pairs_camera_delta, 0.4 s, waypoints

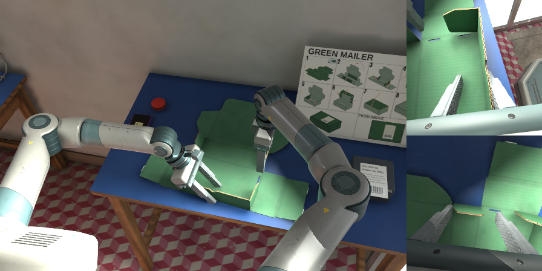R 198 67 1259, 6 63 77, -34 74 -58, 93. L 34 180 1235, 57 63 53, -31 76 -57, 50. Base. Camera 1080, -6 -64 -76

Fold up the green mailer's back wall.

R: position x=-10 y=+10 z=-29 rotation rx=-0.6 ry=-0.2 rz=+0.1 grip=-2 | L: position x=+3 y=+13 z=+11 rotation rx=-1.8 ry=-0.2 rz=+1.3 grip=-1 | base forward=+0 left=+0 turn_left=+0.0
